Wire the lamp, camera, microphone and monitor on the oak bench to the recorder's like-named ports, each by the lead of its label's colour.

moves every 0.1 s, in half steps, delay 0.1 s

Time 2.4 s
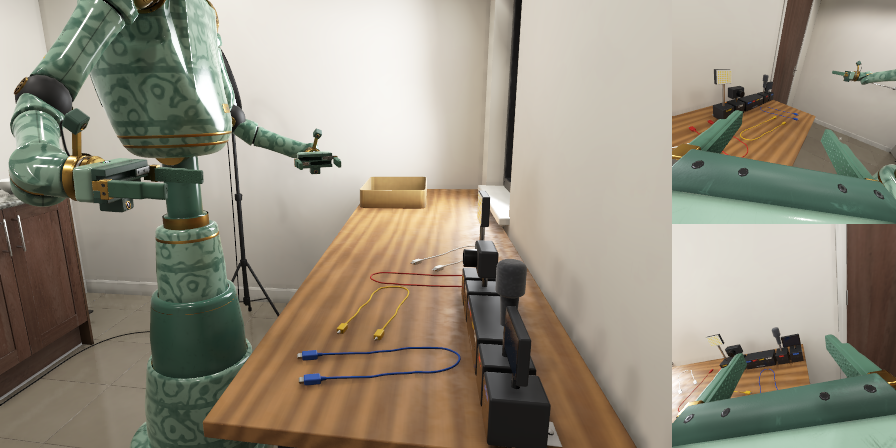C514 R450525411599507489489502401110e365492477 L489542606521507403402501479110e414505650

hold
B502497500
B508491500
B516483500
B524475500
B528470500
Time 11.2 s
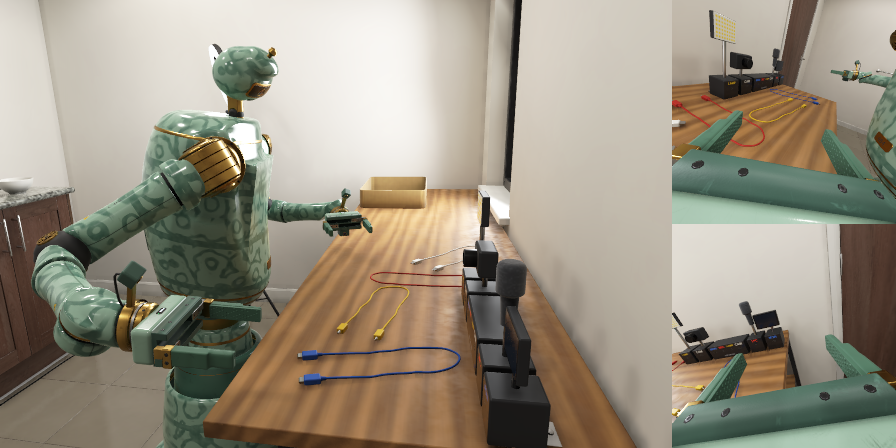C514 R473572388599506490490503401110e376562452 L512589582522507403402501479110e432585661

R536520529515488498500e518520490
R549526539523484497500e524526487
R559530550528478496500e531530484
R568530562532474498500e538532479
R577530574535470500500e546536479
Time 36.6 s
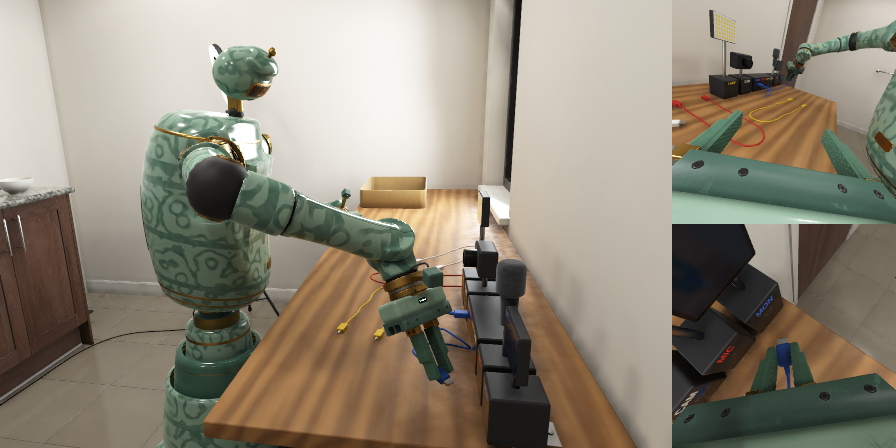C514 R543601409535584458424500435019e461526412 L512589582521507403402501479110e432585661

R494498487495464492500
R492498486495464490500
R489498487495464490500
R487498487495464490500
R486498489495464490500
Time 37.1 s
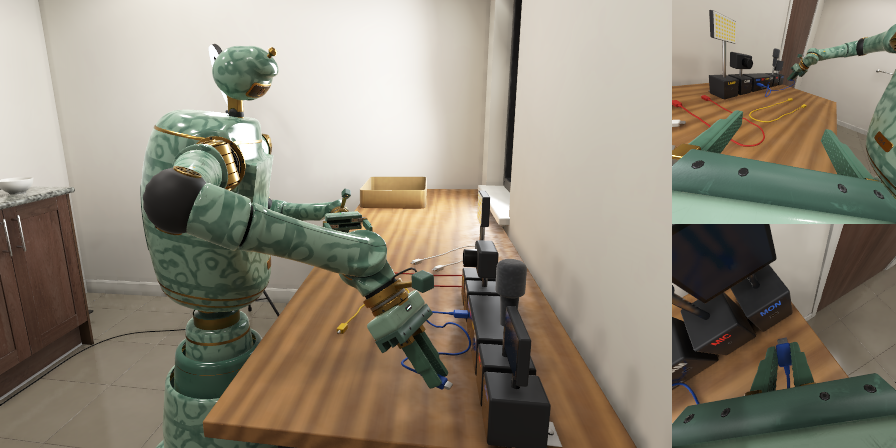C514 R541601406554578469450500414019e447530409 L512589582521507403402501479110e432585661

R488500488496464488500
R498506487497464489500
R508512486497468489500
R524520487498480492500
R538524488500490496500
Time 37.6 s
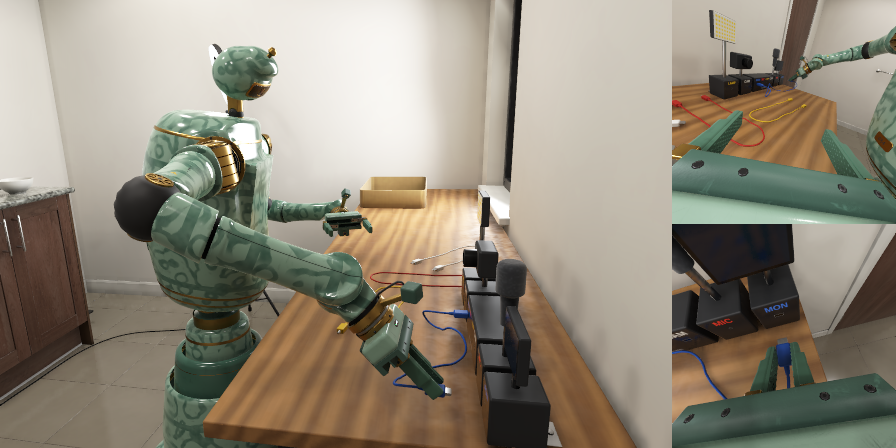C514 R540603402568571485478500402019e437532408 L512589581521507403402501479110e432585661

R535518493
R524506496
R513500498
R507500500
R503500499
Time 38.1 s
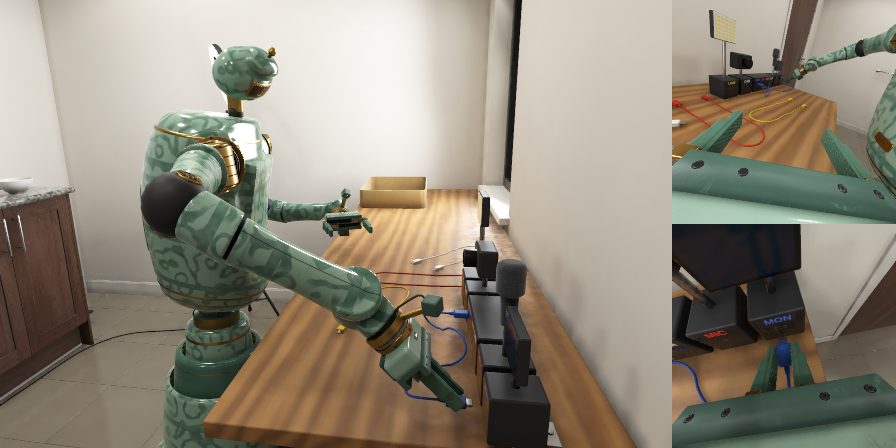C514 R548606401569571487481500402019e446531409 L512589581521507403402501479110e432585661

R501498498
hold
hold
R500500500
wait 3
R507498497
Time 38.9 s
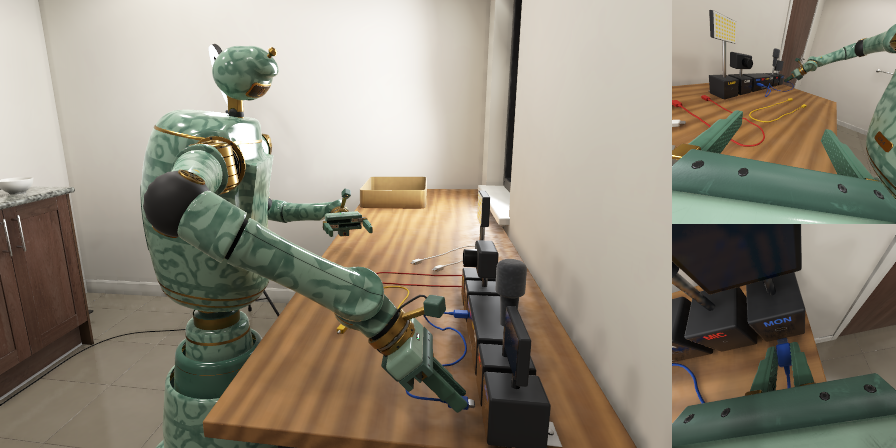C514 R548606401569571487481500402019e447531409 L512589582521507403402501479110e432585661

R515498495498500499500
R516498496
R513498498
R511498497
R510498499
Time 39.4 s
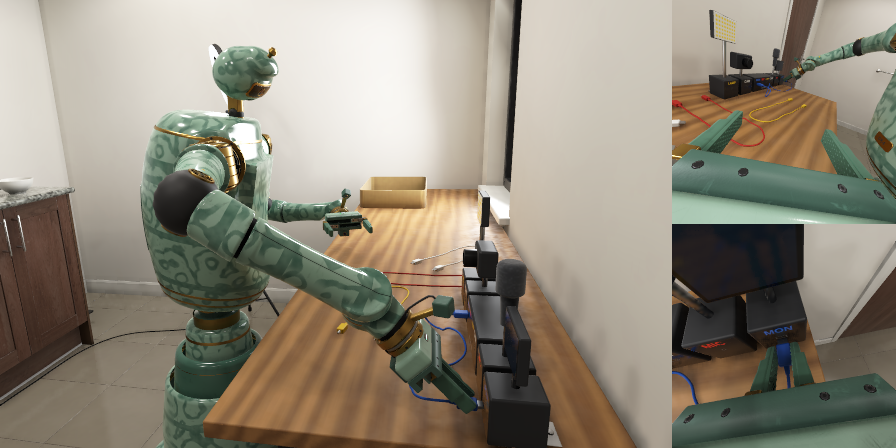C514 R551606400570570486481500402019e450531409 L512589582522507403402501479110e432585661

R510500499
R511500497
R509500496
hold
R508500498
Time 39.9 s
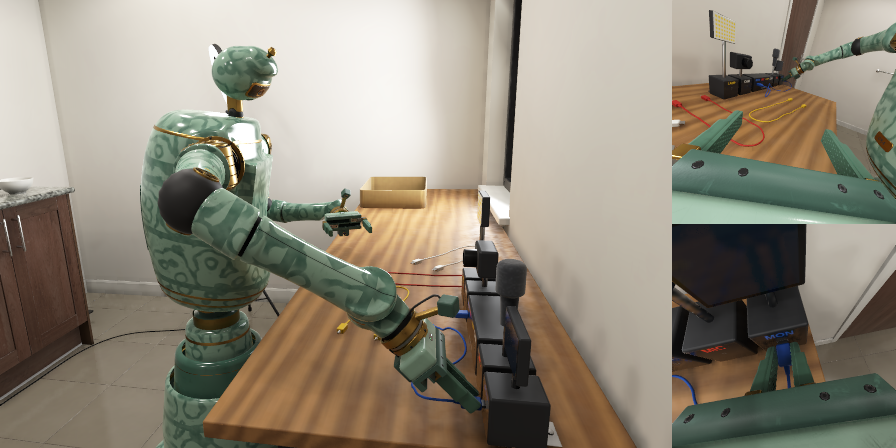C514 R553606399569571487481500402019e452531410 L512589582521507403402501479110e432585661

hold
hold
R516502496e510506503
R522502495
R521502496
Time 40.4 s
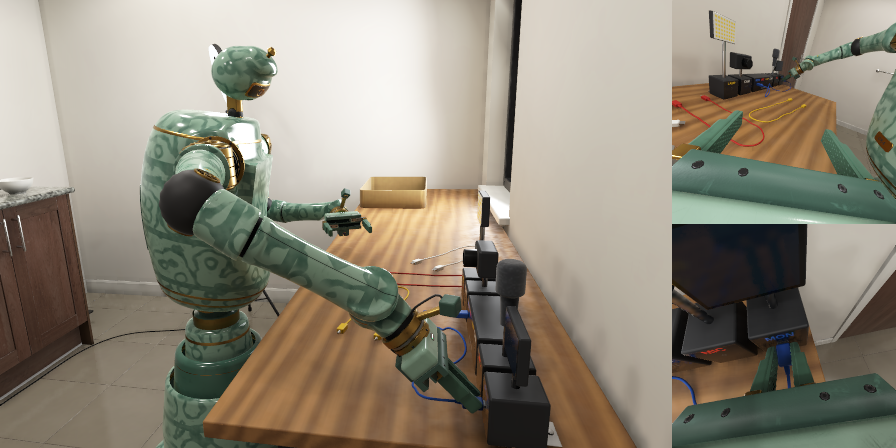C514 R554606399569571486481500402019e453531410 L511589582521507403402501479110e432585661

R514502497
hold
hold
R505500499
R498498499
R497498501
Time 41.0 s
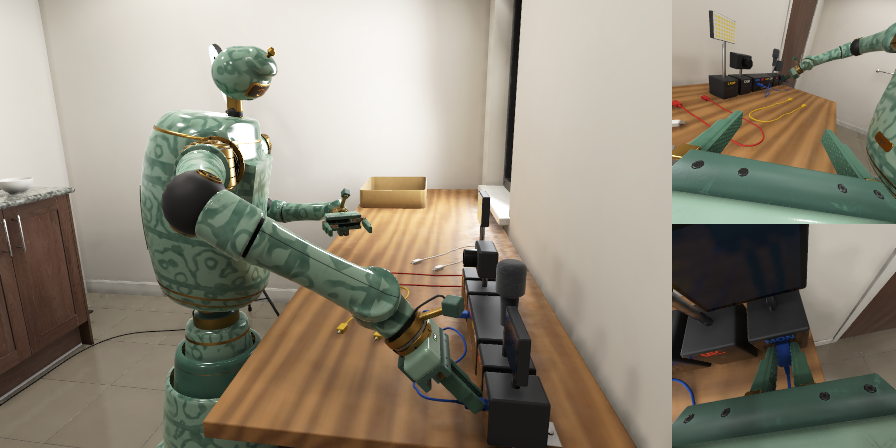C514 R554606399569571486481500402019e453531410 L512589582522507403402501479110e432585661

hold
hold
hold
R499498502500500500516
R500498500
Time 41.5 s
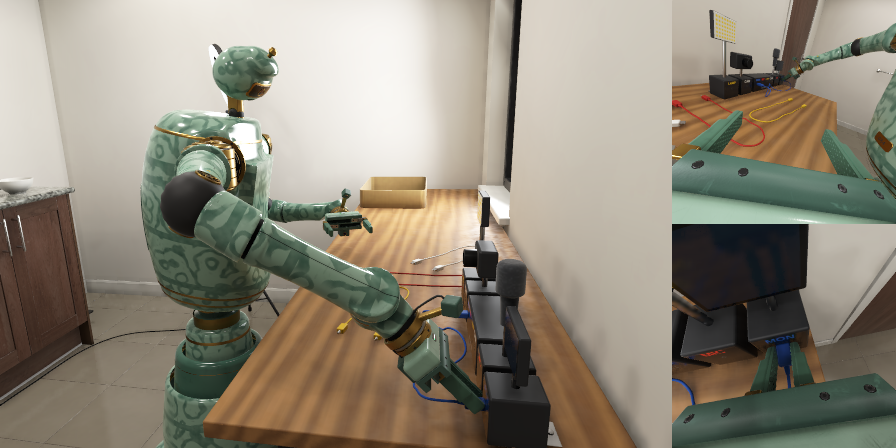C514 R554606399570570486481500402024e452531410 L512589581522507403402501478110e432585661

hold
R500500500
hold
hold
hold
R500500500
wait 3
R485478502500504500500
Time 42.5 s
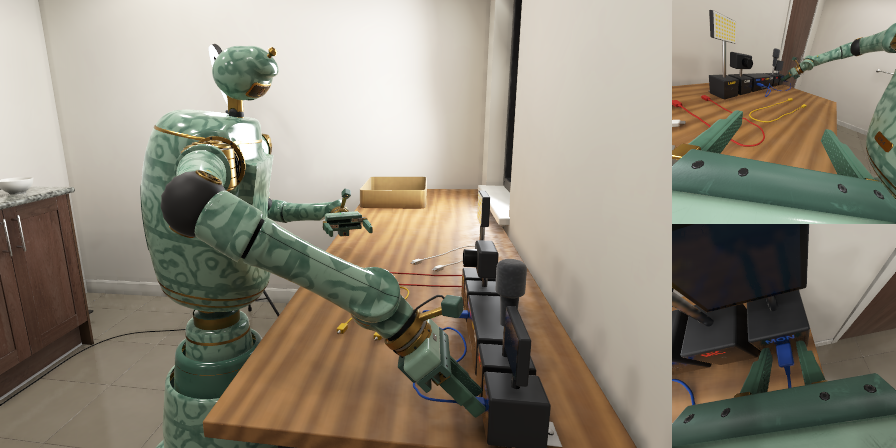C514 R554606399570570486481500402035e453532410 L512589582521507403402501479110e432585661

R468456506502510501500
R458446515502518501500
R462450524501526503533
R476468532501534503500
R490492536501536503500
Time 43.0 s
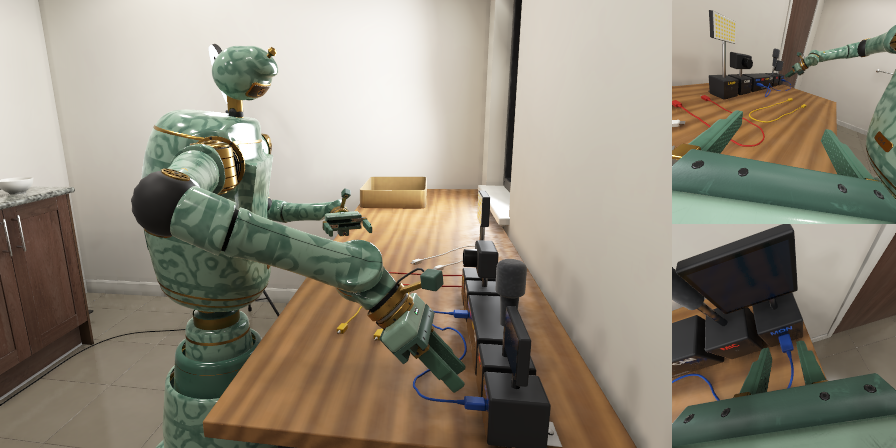C514 R546596402567571478469500405049e443531408 L512589581521507403402501479110e432585661

R496504537501536503500
R495506539501536503500
R494506536501532503500e551488505
R496508537502526504500e558470509
R494504529501524503500e562450514
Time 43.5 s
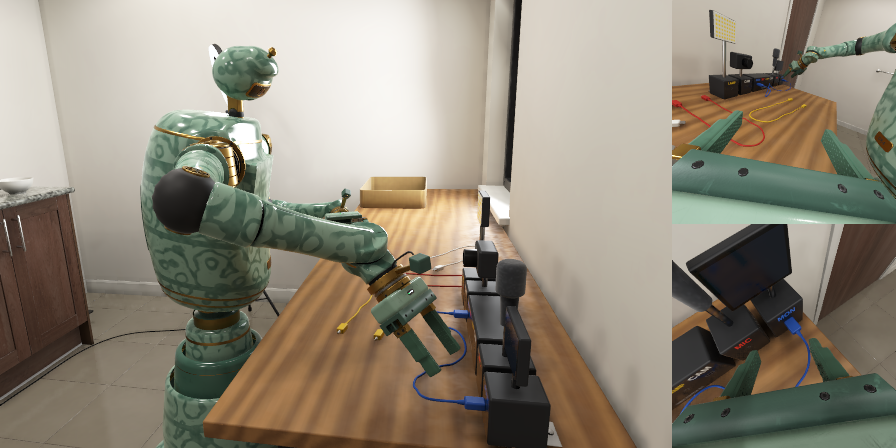C514 R544597412555573459440500420068e452530409 L512589581521507403402501479110e432585661

R487502525499530502500e563452519
R484502530499534502500e559474522
R484506542502536504500e560492525
R483508548502536504500e560496525
R482508550503536502500
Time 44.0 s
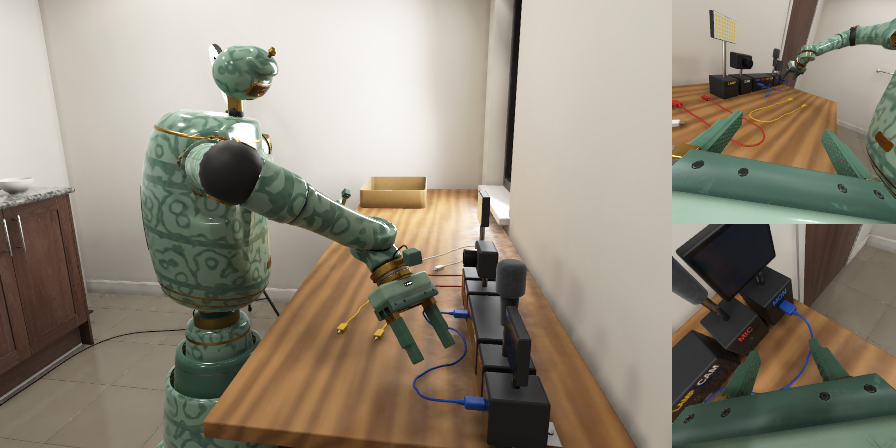C514 R542597421541574446420500440068e467521414 L512589581521507403402501479110e432585660

R483506551502536504500
R481502554503536502500
R476504558502536501500
R480504560502536501500
R481504563503536502500
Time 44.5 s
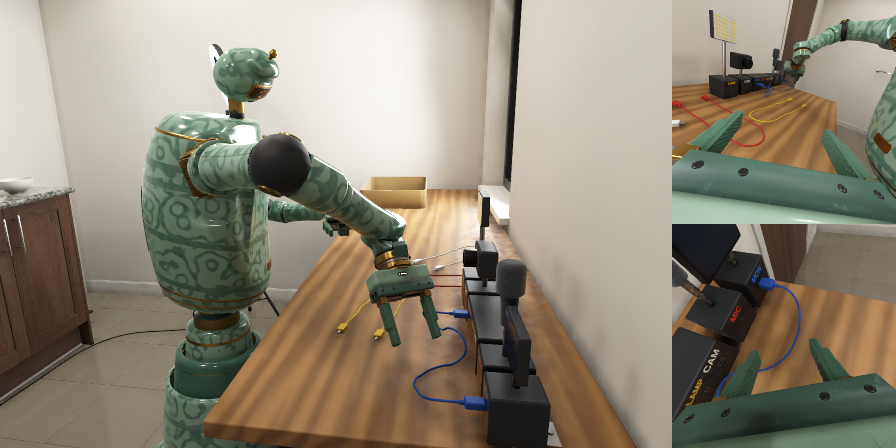C514 R536599435520576438405501470068e484520424 L512589581521507403402501479110e432585661

R480504565503536502500e551500547
R480502565503536502500e549500551
R481504570503536502500
R482506573503536499500
R483506574503534499500
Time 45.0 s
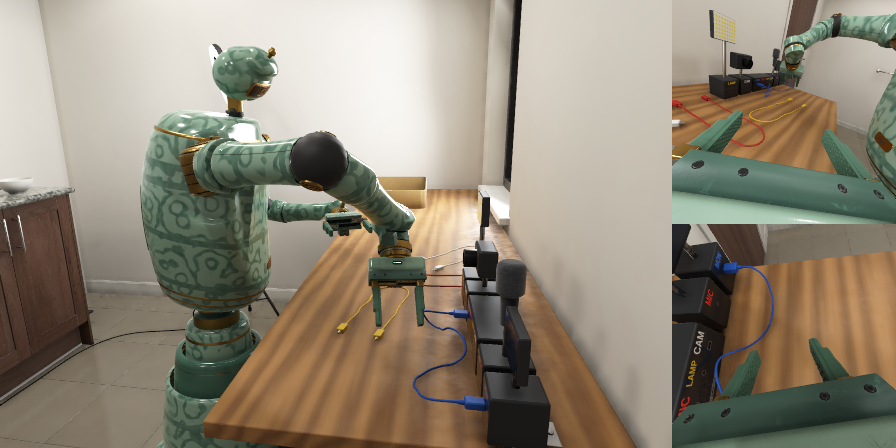C514 R531601453498578437400500504068e497521436 L512589582522507403402501479110e432585661

R481506577503536499500
R481510577503536499500
R482516573503534499500
R482528545503524499500
R483536516502514501500
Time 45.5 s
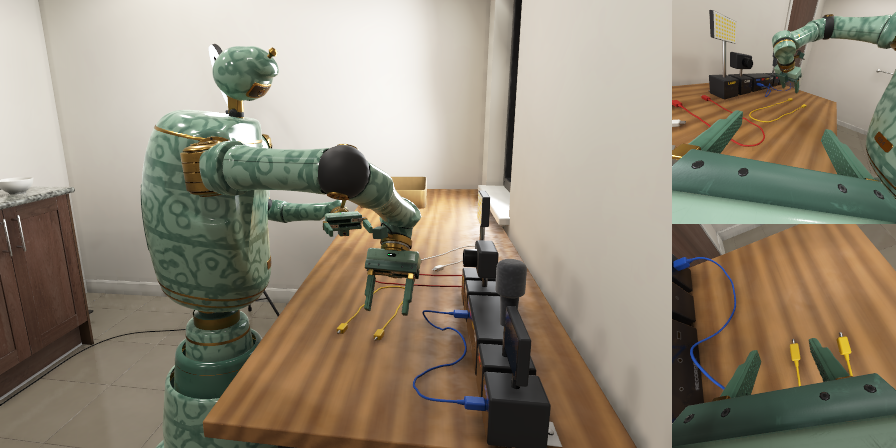C514 R527603473479579443407500536068e506528449 L512589582522507403402501479110e432585661

R489530498502506501500
R494516494
hold
hold
hold
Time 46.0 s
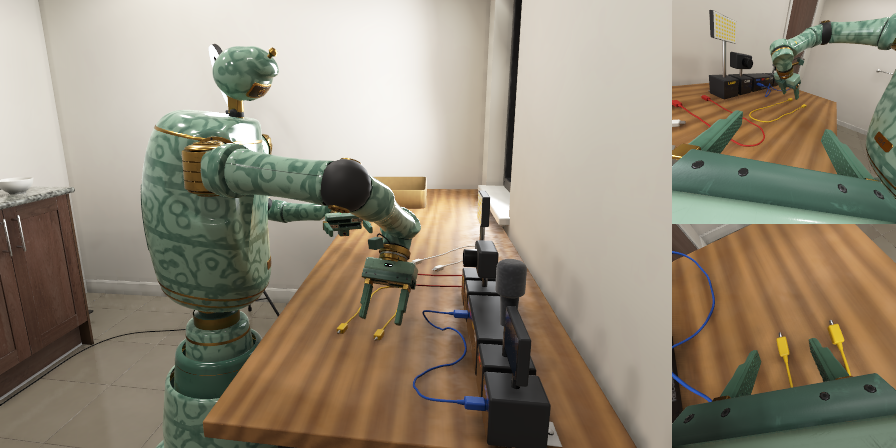C514 R524609475474580445409500542068e506533449 L512589582521507403402501479110e432585661

hold
R497514486501500498466
R493528473
R493532477
R496526491
R499518497
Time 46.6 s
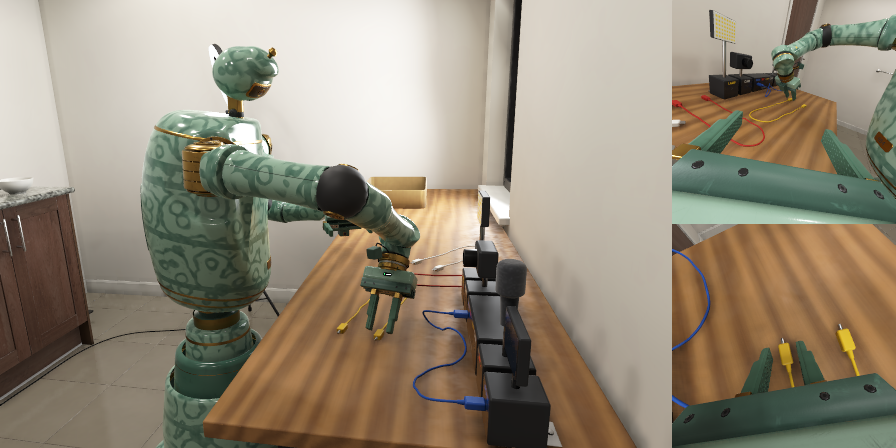C514 R523614471475580446409500542034e504535447 L512589581522508403402501479110e432585661

R500512500
hold
hold
hold
hold
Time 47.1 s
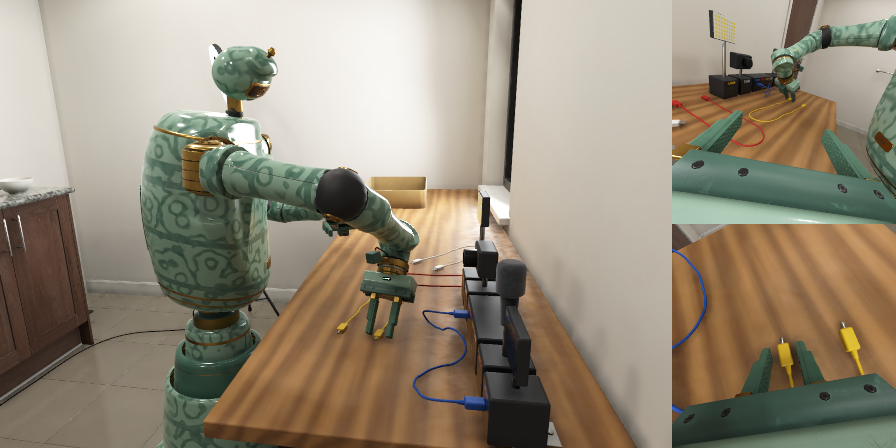C514 R523616471475580445409501542034e505537447 L512589582521507403402501479110e432585661

R500506500
R498502499503500502485
hold
hold
hold
hold
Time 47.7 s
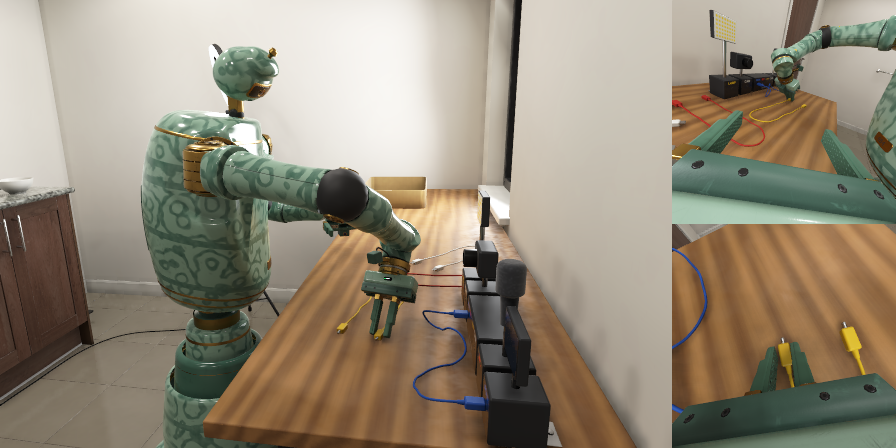C514 R524616471475580445410501543020e504537447 L512589582522507403402501478110e432585661

R497500501502500501480
hold
hold
hold
R497486501500498500500
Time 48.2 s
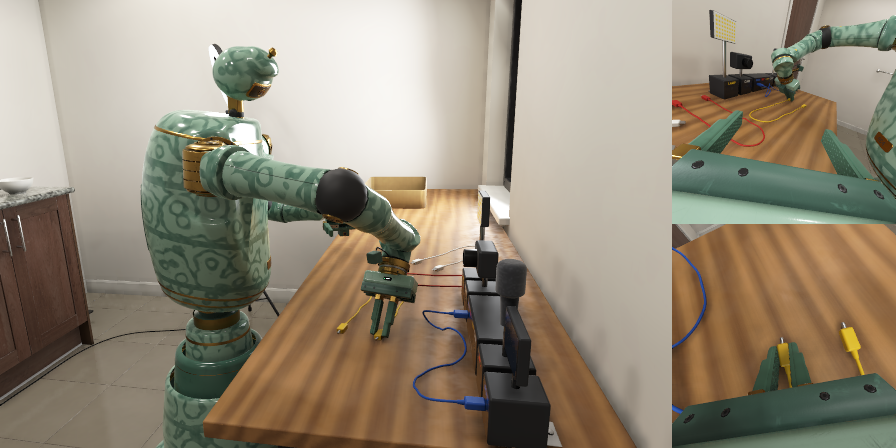C514 R523616471475580446409500543015e504537446 L512589582522507403402501479110e432585661

R500462500500494500500
R509444501500484500500
R520444505499474502500
R529454510499466502500
R534472513500464500500
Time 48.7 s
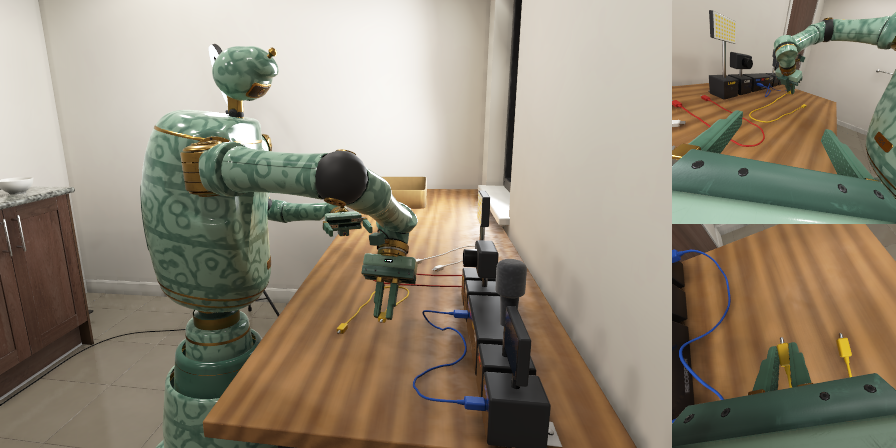C514 R526605471483580443404500529015e504529446 L512589582521507403402501479110e432585661

R536486515500464500500
R536492517500464500500
R535494519501464498500
R534494521501464498500
R532496524500464500500
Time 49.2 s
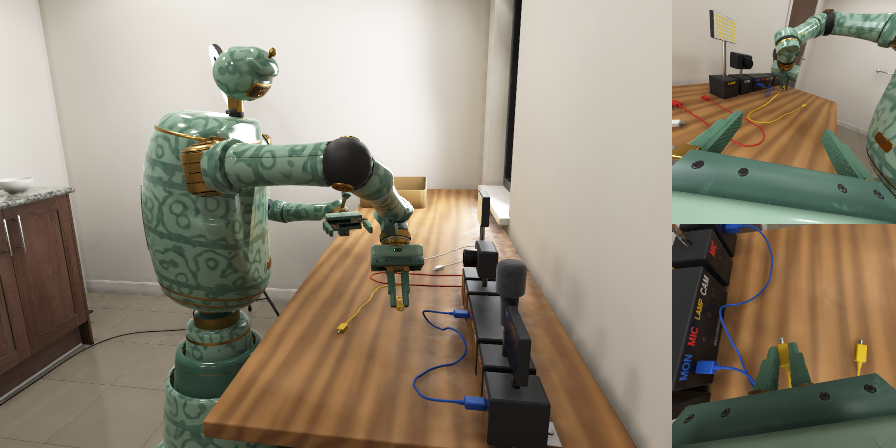C514 R536601476503580440400500495015e507524451 L512589582522507403402501479110e432585661

R531498526500462500500
R530498528501462498500
R531498530501464498500
R530498532501464498500
R529500534500464500500
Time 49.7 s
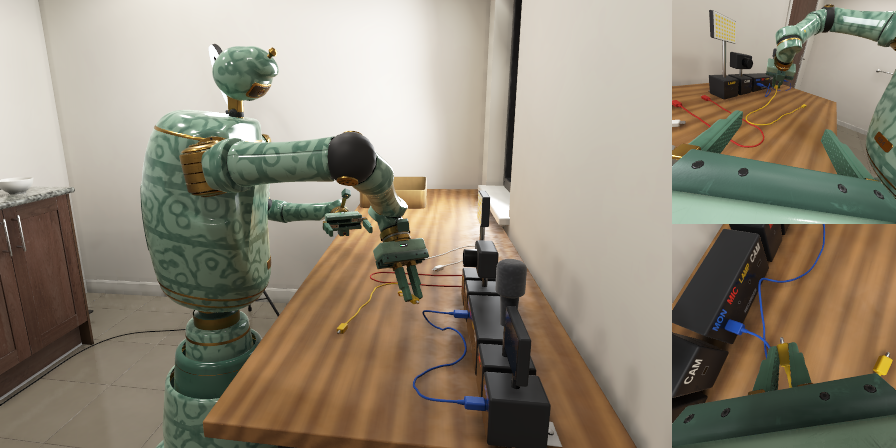C514 R544601484523580444408500462015e509522455 L512589582521507403402501479110e432585661

R527500537500464500500
R526500542501464498500
R524498542501464498500
R523500544502464501500
R521500546502464501500
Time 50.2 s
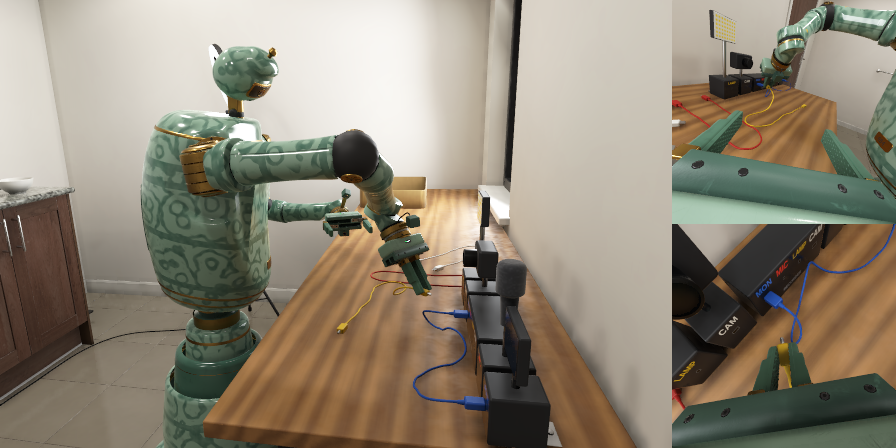C514 R552601494540580455426500433015e510521459 L512589582521507403402501479110e432585661

R519500546500464500500
R518498548501464498500
R515498549501464498500
R513498552502462501500e503496511
R512498554502462501500
